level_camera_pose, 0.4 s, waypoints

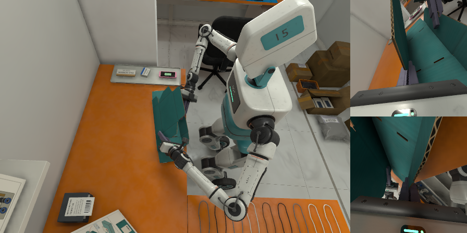R 97 1006 636, -23 49 -84, 80 58 12, 3. L -30 1000 519, -43 43 79, 80 59 12, 3. Base. Camera 1793, 5 84 54, 100 -5 0
R524751409477549416580558512003 L492750380457543579580559512003 B500500500

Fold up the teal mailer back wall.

R524752408480551417585551511000 L492751380457541580578562510000
